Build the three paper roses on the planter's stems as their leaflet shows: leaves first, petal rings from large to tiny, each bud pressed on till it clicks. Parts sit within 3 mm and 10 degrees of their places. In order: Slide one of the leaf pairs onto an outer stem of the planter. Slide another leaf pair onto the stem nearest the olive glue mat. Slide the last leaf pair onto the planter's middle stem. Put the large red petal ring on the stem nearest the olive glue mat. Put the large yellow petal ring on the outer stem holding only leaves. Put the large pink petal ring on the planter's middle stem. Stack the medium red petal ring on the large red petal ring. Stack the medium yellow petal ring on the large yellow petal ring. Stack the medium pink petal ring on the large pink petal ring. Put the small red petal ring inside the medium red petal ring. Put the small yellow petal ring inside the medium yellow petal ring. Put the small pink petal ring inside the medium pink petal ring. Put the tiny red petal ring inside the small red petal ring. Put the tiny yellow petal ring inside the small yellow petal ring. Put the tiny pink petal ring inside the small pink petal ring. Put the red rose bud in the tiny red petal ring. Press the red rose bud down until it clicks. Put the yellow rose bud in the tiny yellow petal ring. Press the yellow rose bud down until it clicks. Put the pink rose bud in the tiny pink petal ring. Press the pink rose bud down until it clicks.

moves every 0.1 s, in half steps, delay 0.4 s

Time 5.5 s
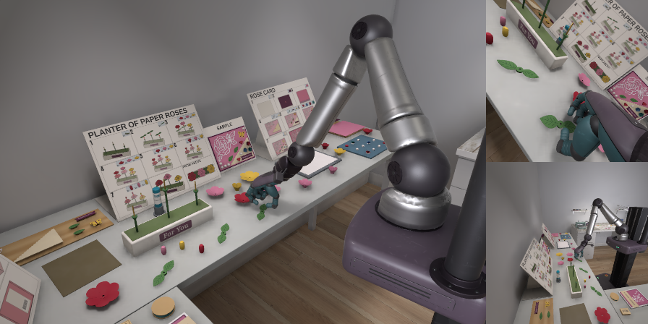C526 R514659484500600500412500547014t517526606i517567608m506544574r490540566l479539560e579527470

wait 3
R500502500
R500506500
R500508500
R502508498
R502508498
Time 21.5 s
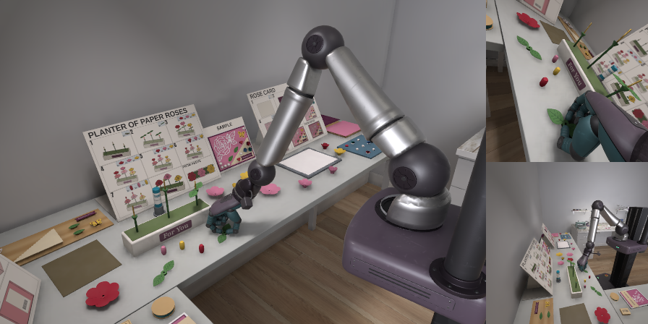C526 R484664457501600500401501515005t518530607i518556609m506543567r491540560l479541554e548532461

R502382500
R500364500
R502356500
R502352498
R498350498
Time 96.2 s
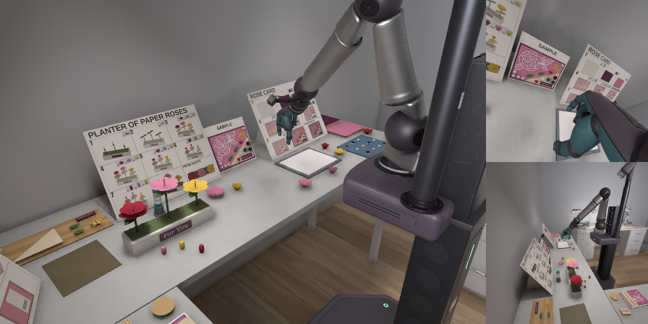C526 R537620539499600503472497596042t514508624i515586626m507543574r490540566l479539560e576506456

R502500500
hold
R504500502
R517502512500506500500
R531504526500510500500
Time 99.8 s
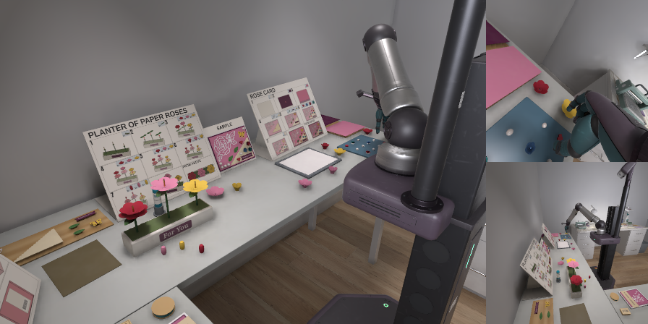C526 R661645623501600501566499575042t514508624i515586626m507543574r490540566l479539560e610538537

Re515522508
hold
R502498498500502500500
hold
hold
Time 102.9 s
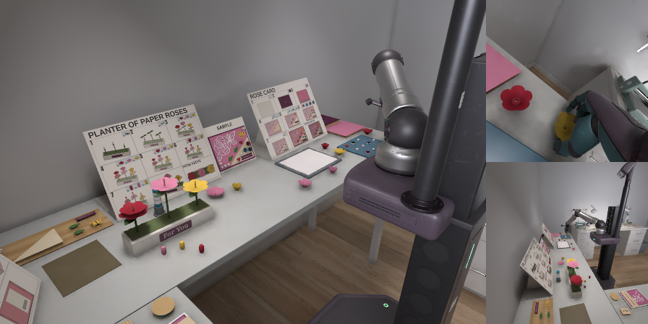C526 R676658634502600501570498571039t515509625i515584626m507543574r490540566l479539560e623559546

Rt500503500i500495500
Rt500501500i500498500l500500499
Rm500500499r500501498
Rt500502500m500500498l500501498
Rt500503500i500498500
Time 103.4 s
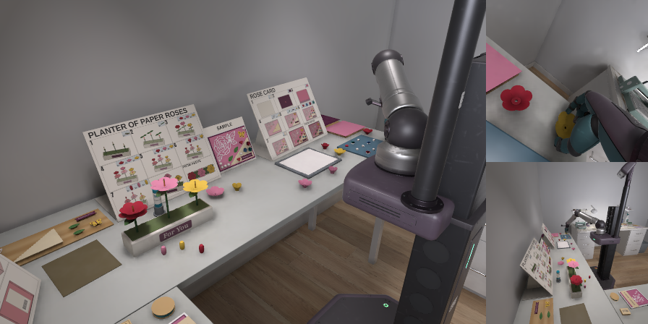C526 R676658634502600501570498571032t515513625i515578626m507543574r490540566l479539560e623559546

Rm500500498r500500499
Ri500497500l501500499
hold
Rr500500499
R498486496
R495466493500498500500
R476450479500496500500
R446444458500492500500
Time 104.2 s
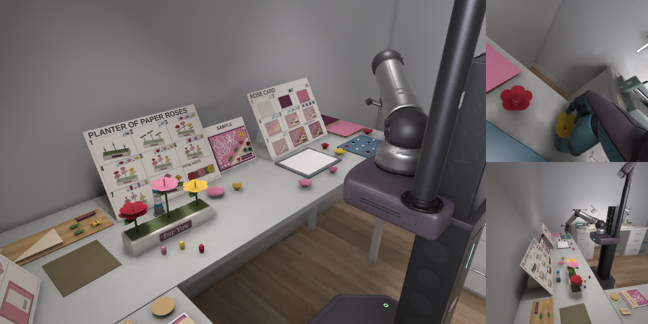C526 R676658634502600501570498571032t515514625i515577626m507543571r490541564l479540557e623559546

R413454432500490500500
R389470413500486500500
R374484400500484500500
R369494395500482500500
R367496393500480500500
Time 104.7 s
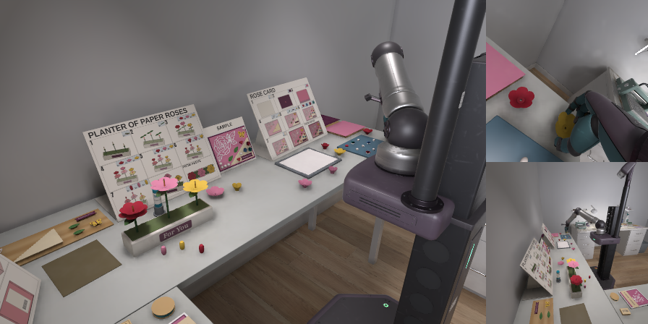C526 R671652631501600501569498573032t515514625i515577626m507543571r490541563l479540557e621552543

R367498393500478500500
R367498393500476500500
R367500393500476500500
R365500393500474500500
R365500393500472500500
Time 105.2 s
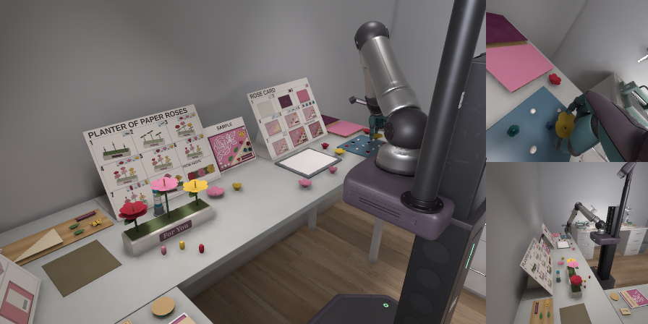C526 R646649612502600502560497580032t515514625i515577626m507543571r490541563l479540557e602536535

R367498393500470500500
R367498393500468500500
R367498393500466500500
R367500395500464500500
R364500399500462500500
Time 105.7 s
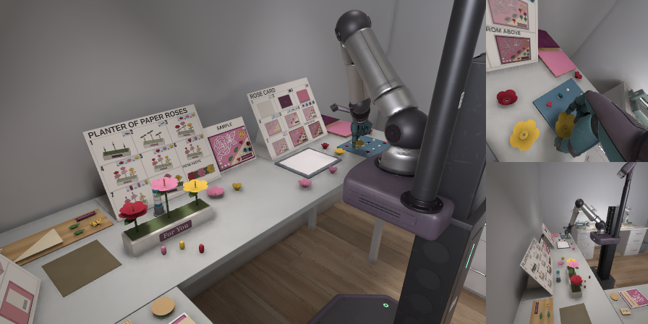C526 R619649592502600503545496589032t515514625i515577626m507543571r490541563l479540557e583527522

R362500404500460500500
R357500412500456502500e445490412
R354500420500454500500e451492416
R351500423500454500500e459494419
R349500423500454500500e465496420
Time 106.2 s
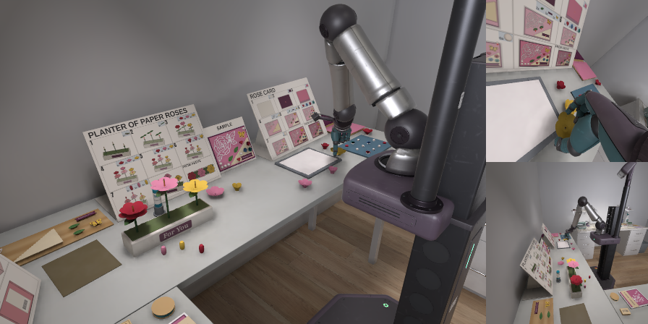C526 R592649572502600504522496597032t515514625i515577626m507543571r490541563l479540557e568522506

R354500416500452502500e471496418
R359500408500452502500
R366498399500452502500
R371498391500452500500
R378498384500452500500
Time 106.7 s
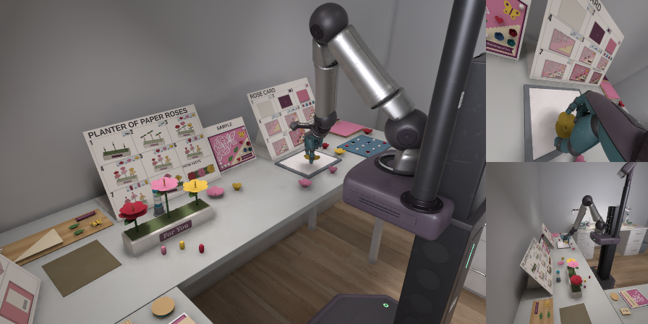C526 R565649558501600505495495600032t515514625i515577626m507543571r490541563l479540557e557521489

R385498377500452502500
R389498373500452502500
R393494372500454502500
R393478378500456502500
R396454388500460500500
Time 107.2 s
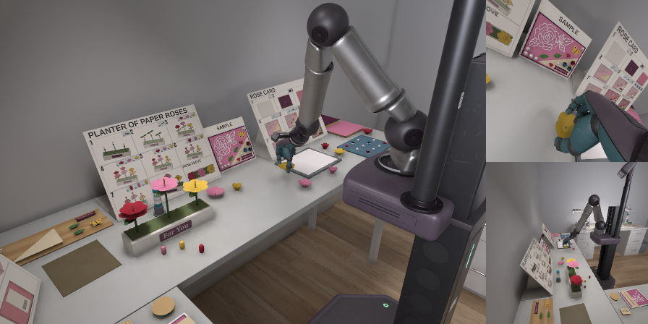C526 R535649537499600505460495591032t515514625i515577626m507543571r490541563l479540557e553521471

R398426400500464500500
R403400413500468502500
R408384422500472502500
R411376428498474502500
R411374428500476500500
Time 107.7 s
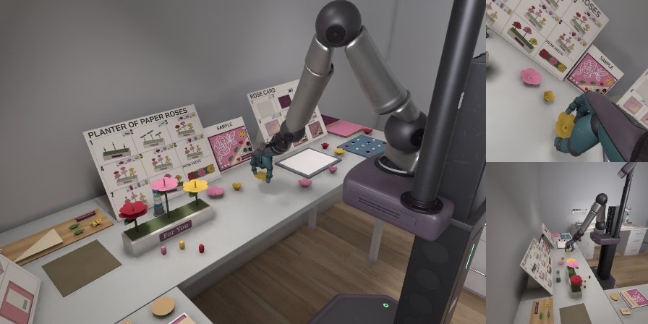C526 R513645513497600504434495575032t515514625i515577626m507543571r490541563l479540557e555519456

R411376428500476500500
R406386423500476500500
R398404418500476500500e514492498
R389432413500476502500
R379462406500476502500
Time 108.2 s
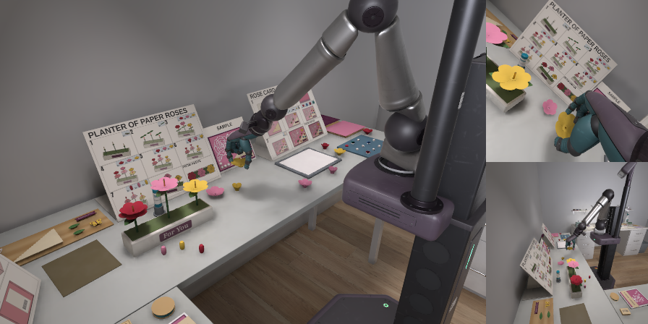C526 R494623498496600504421495561032t515514625i515577626m507543571r490541563l479540557e570510447

R389502413500478502500
R411544430500482500500
R441572451
R469580474
R487564487
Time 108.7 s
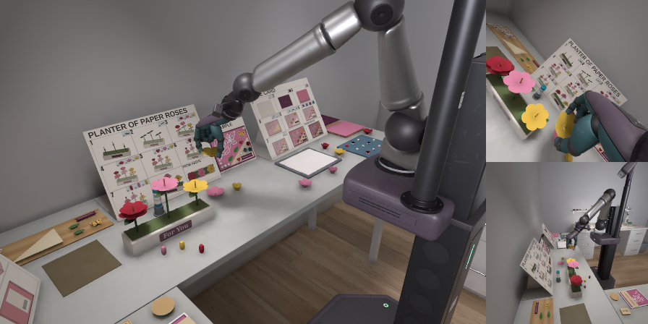C526 R472607482495600503412494548032t515514625i515577626m507543571r490541563l479540557e572510445

R498538496
hold
hold
hold
hold
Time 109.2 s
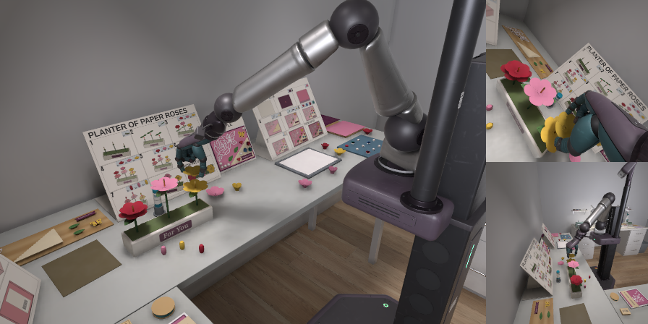C526 R461620474496600503409495542032t515514625i515577626m507543571r490541563l479540557e560518442

hold
R504498500
R506498503
hold
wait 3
R502502498
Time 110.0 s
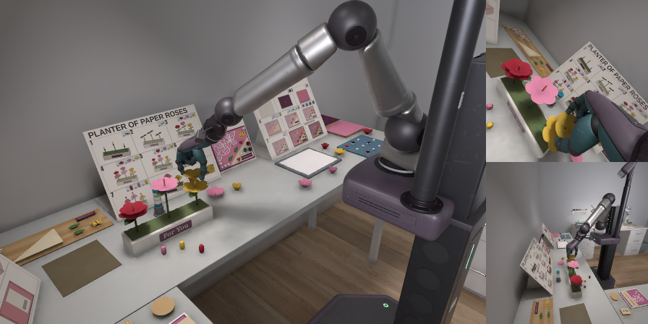C526 R462621474495600503409495542032t515514625i515577626m507543571r490541563l479540557e559519442

R500506498502500500500
R500512498
R500512498
R502514500
R504514500
R504518500
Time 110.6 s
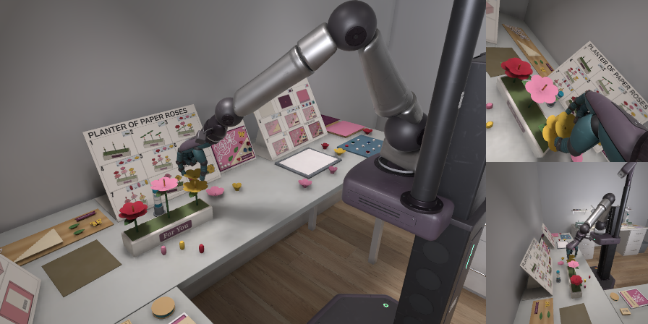C526 R462622474495600503409494542032t515514625i515577626m507543571r490541563l479540557e558519442

R504522500
R502526500
R502526500
R502518500
hold
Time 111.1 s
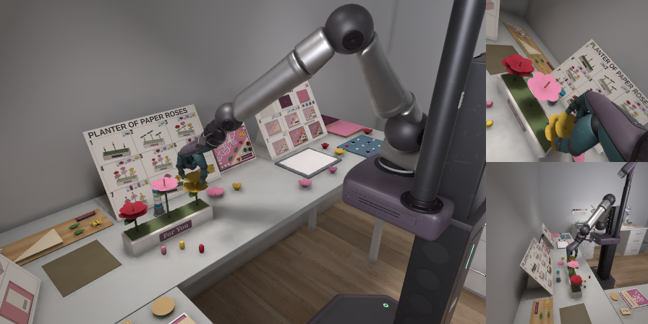C526 R462625474495600504409494542032t515514625i515577626m507543571r490541563l479540557e557520441

hold
hold
Rt499502500
Rt500501500i500499500
Rt500499500i500501500
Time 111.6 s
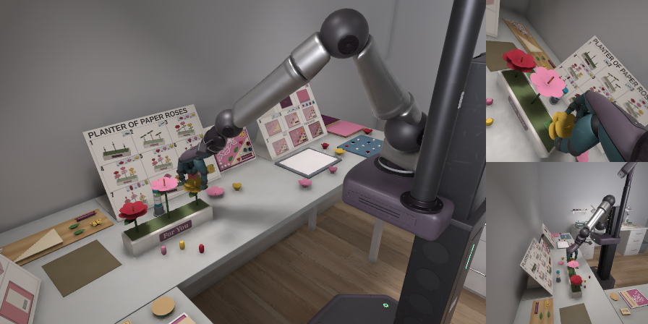C526 R462629474495600504409494542032t515514625i515577626m507543571r490541563l479540557e555523441

Rt500497500i500504500
Rt500494500i500506500
Ri500507500m500500501r500500501l500500501
Ri500504500m500500502r500500502l500500502
Rt500501500m500500503
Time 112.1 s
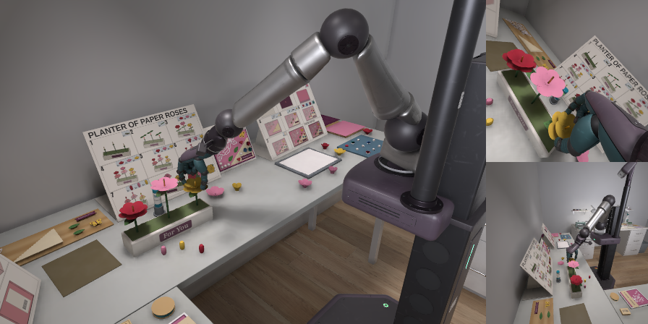C526 R462629474495600504409494542033t515513625i515578626m507543571r490541563l479540557e555523441

Ri500499500r500500502
hold
hold
hold
hold
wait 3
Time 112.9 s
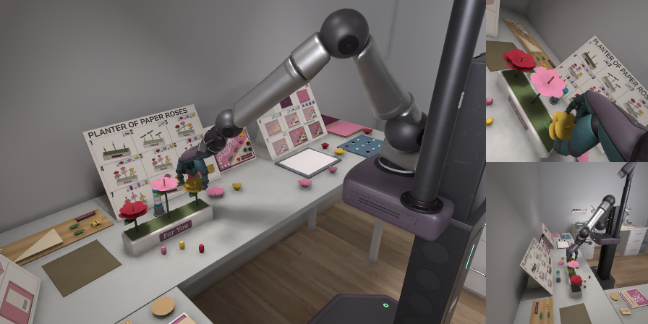C526 R462629474495600504409494542039t514510625i515584626m507543574r491540566l479539559e555523441

R502476500t500498500i500502500
R502452500
R502416500
R506394505
R513390528500502498500
R522404559
R530442592498504498500
R538480615496504498500
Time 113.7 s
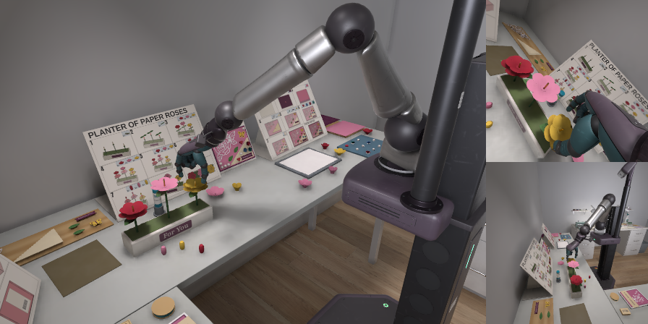C526 R461622474495600504409494542041t514508625i515586626m507543574r491540566l479539559e557520441

R541522623496504498500
R539552619496504498500
R535580600498504498500
R529604582
R525620567
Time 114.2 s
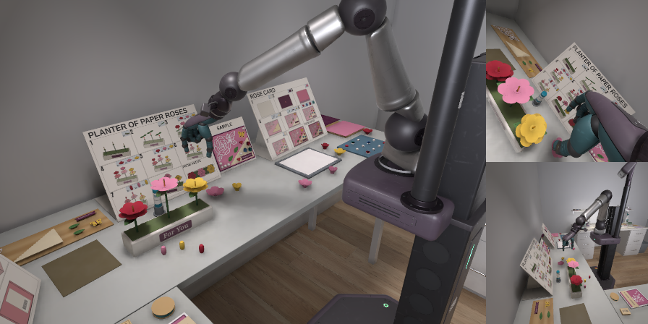C526 R466608488497600503410496544041t514508625i515586626m507543574r491540566l479539559e565512450

R522628559498502500500
R520626553
R519616546498504500500
R516594536
R513570528
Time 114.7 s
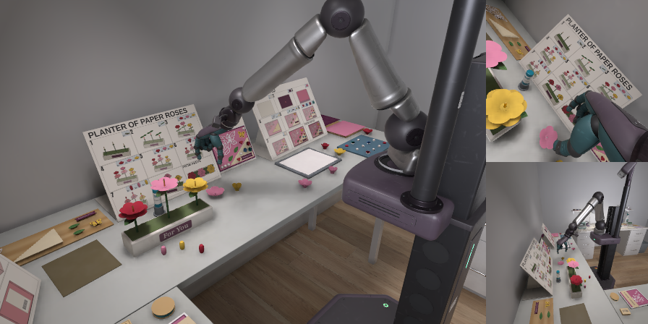C526 R472626506499600502411498546041t514508625i515586626m507543574r491540566l479539559e559515465

R508542517
hold
hold
hold
hold
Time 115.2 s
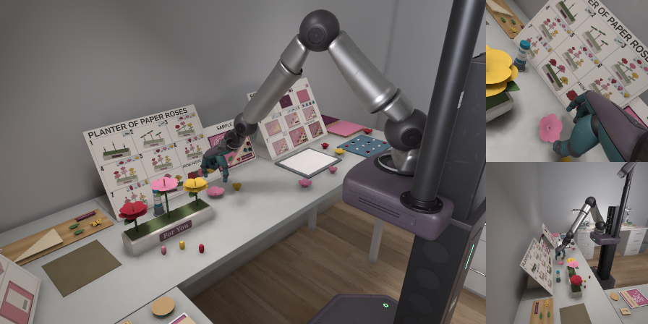C526 R475647514499600501412499547041t514508625i515586626m507543574r491540566l479539559e550524478

R502518500
R502534500
R502546500
R502542500
R504536500
R504530498
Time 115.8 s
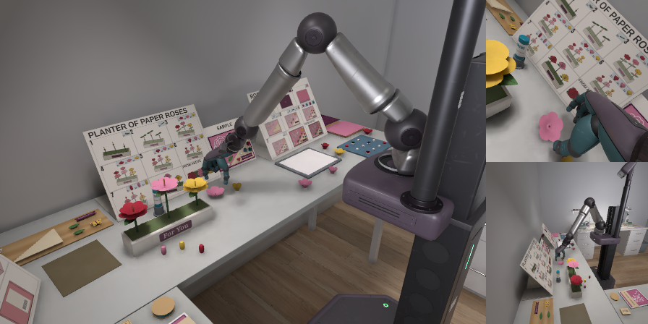C526 R475648515499600501412498547041t514508625i515586626m507543574r491540566l479539559e548526480

hold
R502510498
hold
hold
R502498500
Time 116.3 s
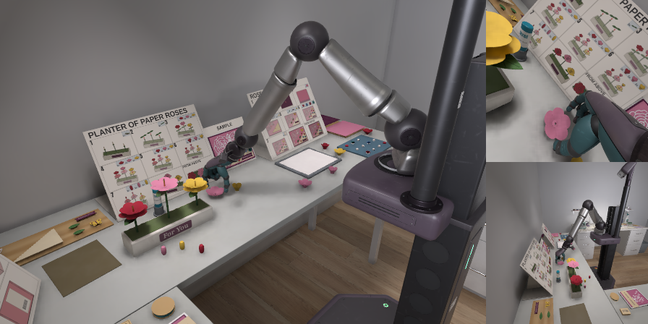C526 R475657515499600501412499547041t514508625i515586626m507543574r491540566l479539559e544531482

hold
Rt500503500i500497500
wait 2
Rt500503500i500497500
hold
Rt500503500i500496500
Rt500503500i500495500
R502498500
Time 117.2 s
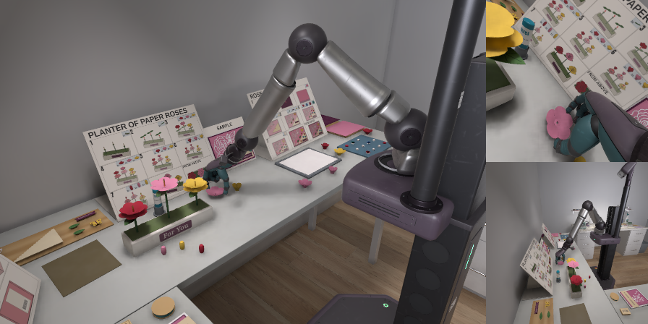C526 R475658515499600501412499547038t514511625i515583626m507543574r491540566l479539559e543532482

Rt500504500i500494500
Rt501500499i501497499
Rt501502499i501496499m500500499r500500499
Rm500500498r500500498l500500499
R502498500t500503500
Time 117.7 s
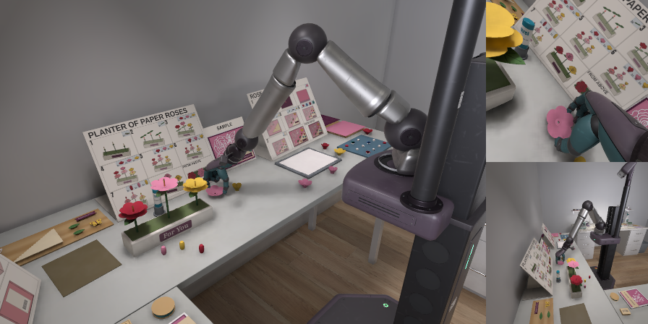C526 R475658515499600501412499547032t514514625i515578626m507543574r491540566l479539559e543532482

Ri500498500m500500498l500500498
hold
Rr499500499
hold
R502494500
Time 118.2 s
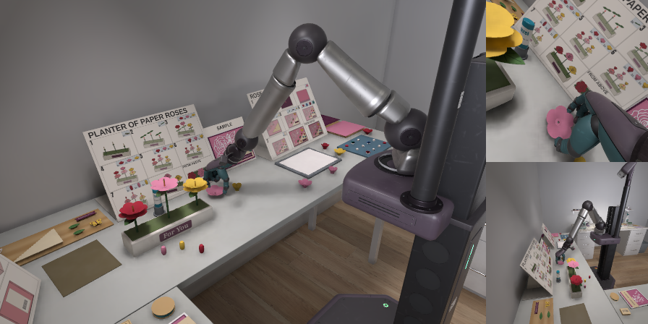C526 R475658515499600501412499547031t515513624i515575625m507543572r491540564l479540558e543532482

R502478500
R502456500
R502422500
R502392500
R502366498
R501354494500498500500
R492352481498492500500
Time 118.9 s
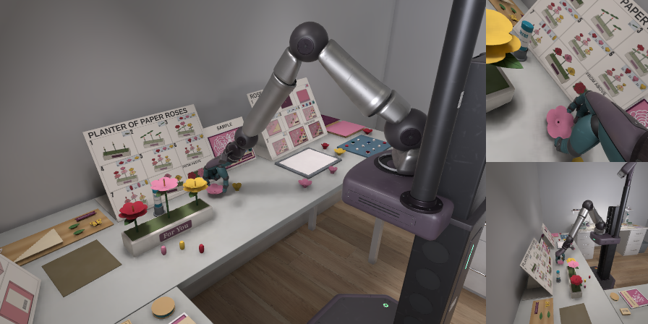C526 R475656515499600501412498547031t515514624i515576625m507543571r490540563l479540557e545531482

R482356464498486500500
R468366442496476498500
R456380423496468498500
R444404403496462498500e523486494
R436428388494456497500e502500500
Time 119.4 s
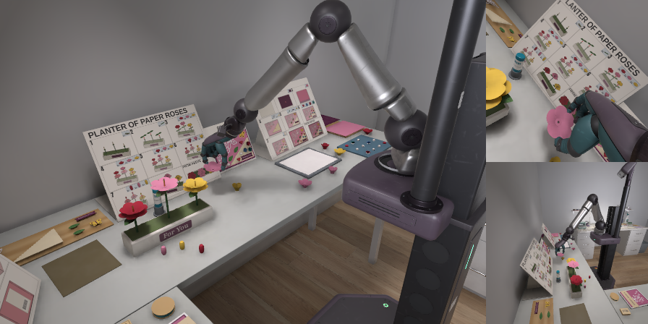C526 R475632514498600501411498546031t515514624i515576625m507543571r490540563l479540557e557518476

R431454378492454497500
R428472371492452495500
R426486369492450495500
R426492369492452495500
R429498378492454495500
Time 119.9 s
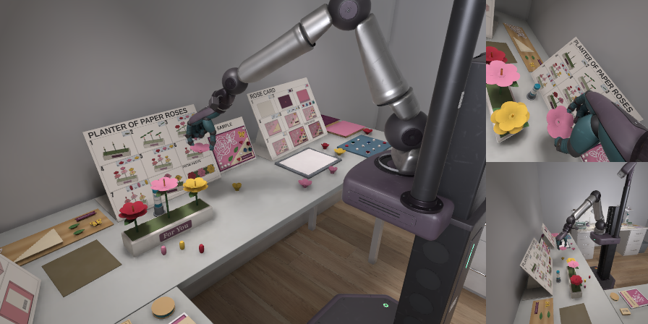C526 R465610499500600499404500527031t515514624i515576625m507543571r490540563l479540557e565512473

R438502391494458497500
R455514419496470498500
R473524449498482500500
R489522475
hold
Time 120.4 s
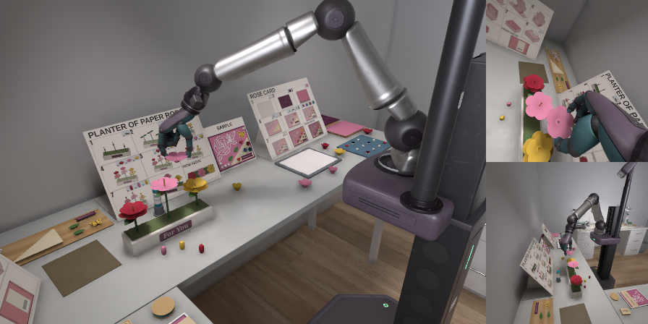C526 R450606474505600495400505494031t515514624i515576625m507543571r490540563l479540557e556518475

R500504496
hold
hold
hold
R504502500500500502500
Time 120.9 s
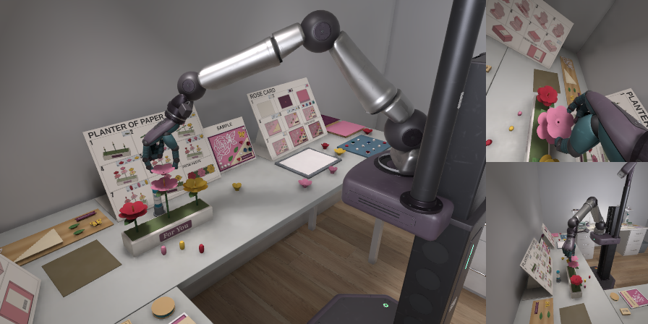C526 R443610463507600494402506480031t515514624i515576625m507543571r490540563l479540557e549525475

R504508500
R504512500
R504512500
R504512500
R504512500
R502516500
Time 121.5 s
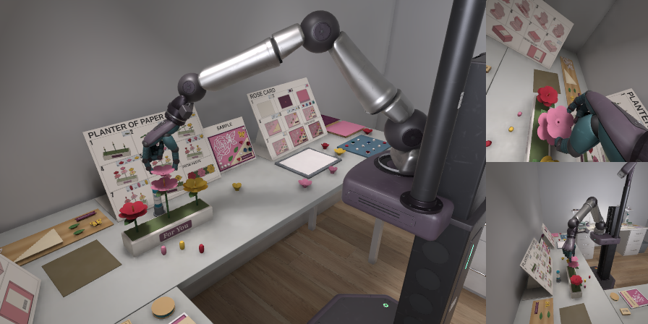C526 R443611463506600494402505480031t515514624i515576625m507543571r490540563l479540557e549525475

R502522500
R502526500
R504526500t500502500i500497500
hold
R504508498500500502500t500505500i499496500m500500503r500500503l500500503
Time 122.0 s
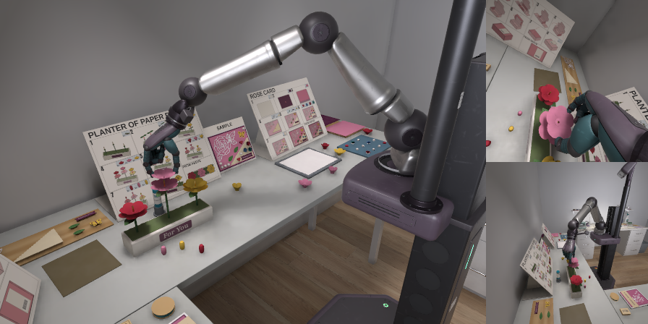C526 R443614463506600494402505480031t515514624i515576625m507543571r490540563l479540557e548526475

Ri499496500
Rt500502500i500498500m500500502r500500502l500500502
R502498500m500500499r500500499l501500499
Rm500500498r500500498l501500498
Rr500500498
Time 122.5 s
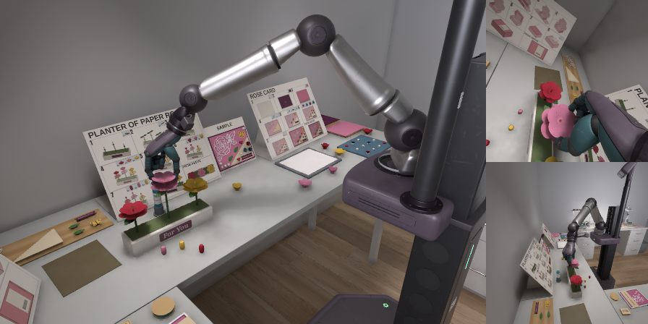C526 R443618463506600494402505480026t515516624i515572625m507543572r490540564l478539558e547527476

Ri500499500l500500499
Rt500501500r500500501l500500501
Rt500499500i500501500m500500501
Rt500497500i500503500
Rt500494500i500506500
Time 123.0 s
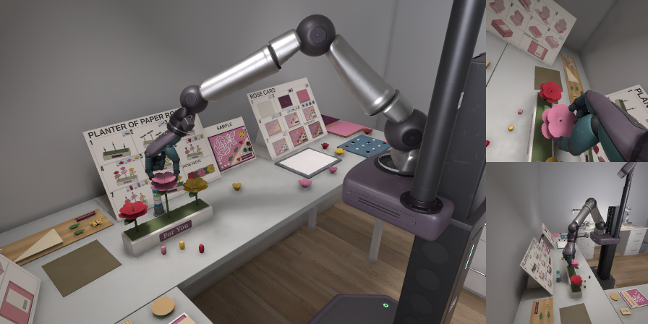C526 R443618463506600494402504480026t515517624i515571626m507543572r490540565l479539558e547527476

Rt500490500i500513500m500500501
Rt500495500i500510500r500500501
Rl500500501
Rt500501500
hold
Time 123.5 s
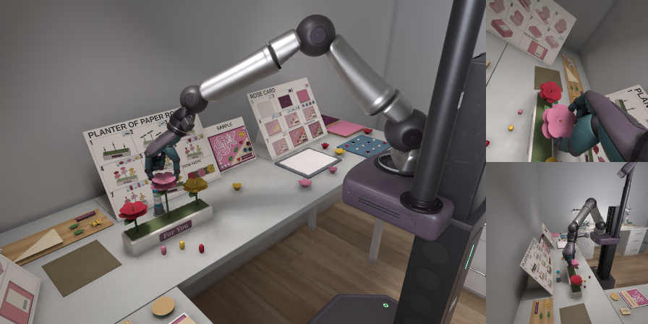C526 R443618463506600494402504480030t515514624i515574626m507543573r490540565l479539559e547527476

hold
Rt500501500
Rt500502500i500498500m499500499r500500499l501500499
Rt501500500i500500499m499500501l501500500
Rt500502500i500498500m500500499l501500499
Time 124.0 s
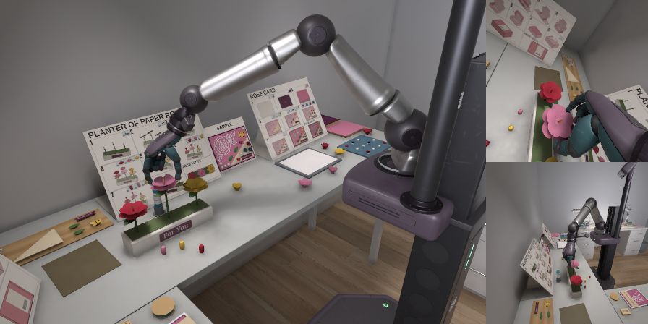C526 R443618463506600494402504480040t515509624i515584626m507543574r490540566l478539560e547527476

R504494500t500502500i500498500r500500499l500500499
R504472502m500500498r500500498l500500498
R509448507t500501500i500498500m500500501r500500501l500500501
R531432528500504500500t500502500i500498500m500501500r500501500l501500500
R544436539500506500500t500501500i500498500m500500502r500500501l500500501
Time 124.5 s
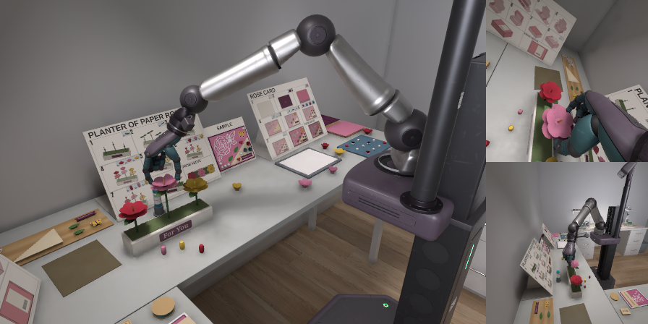C526 R443618463506600494402504480038t515510624i515583625m506543574r490540566l479539559e547527476

R539458532t500502500i500498500m500500499r500500499l500500499
Rt500501500i500501500m500500501r500500501l500500501
Ri500501500r500500501
R504496500
hold
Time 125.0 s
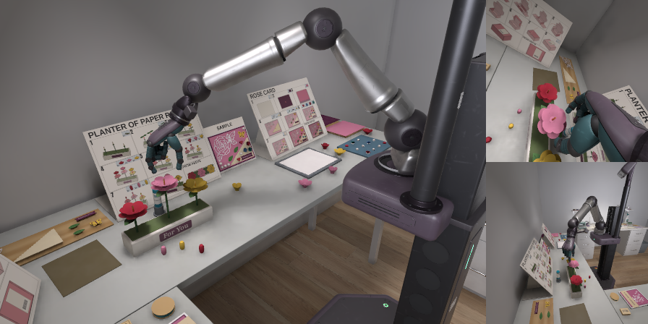C526 R447610466505600494402504482034t515513624i515580625m506544573r490541565l479539559e552522477

R504498500
R515498512500502500500
R533496528500504500500
R559492553500508500500
R584490574500512502500
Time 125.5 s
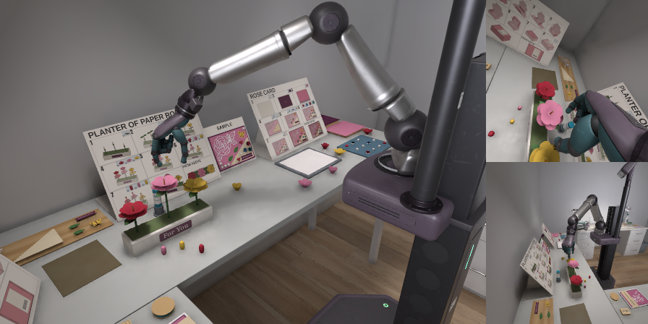C526 R449608468506600494402504483033t515514624i515580625m506544574r490540566l479539560e554520477

R601490592500516502500
R612494599500518500500
R615498603502520500500
R615502603502522500500
R615508603502522500500
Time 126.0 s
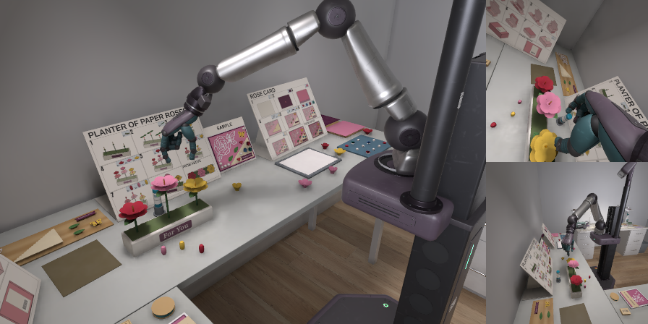C526 R456607474505600494401504486033t515514624i515580625m506544574r490540566l479539560e560516480

R615516603502524500500
R615522603500526500500
R615524603500526500500
R615524603502528500500
R615524603502528500500
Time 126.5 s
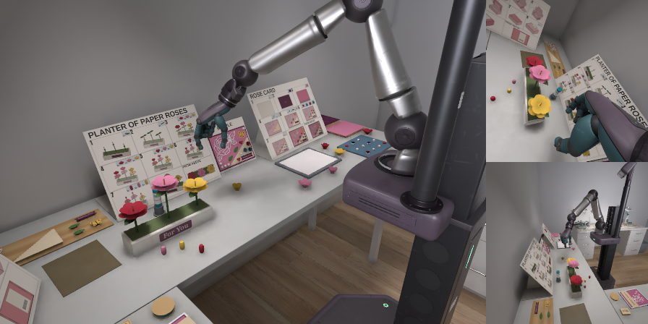C526 R478607494503600494400503500033t515514624i515580625m506544574r490540566l479539560e577508484

R615524603502530500500
R615526603502532500500
R615526603502534500500
R615526603502534500500
R616526601502534500500
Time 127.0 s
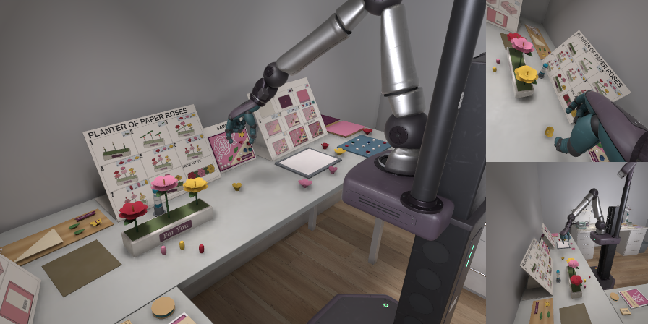C526 R500612514502600494402503518033t515514624i515580625m506544574r490540566l479539560e590504487

R616526601502536500500e534502518
R616526601502536500500
R615524603502536498500
R615526603502536498500
R616526601502536498500
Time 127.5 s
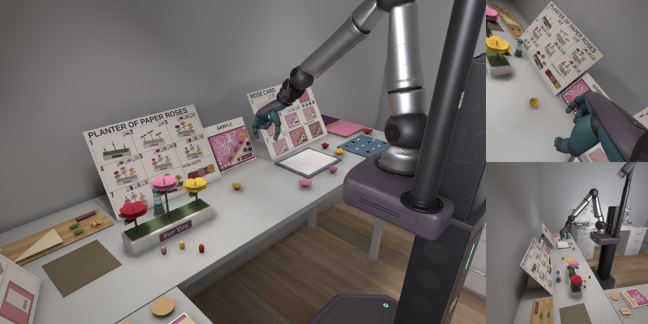C526 R523617535500600495408502540033t515514624i515580625m506544574r490540566l479539560e600504491

R616526601502536500500
R614524601502534500500
R614526601502534500500
R613526603504532498500
R613526603504532498500
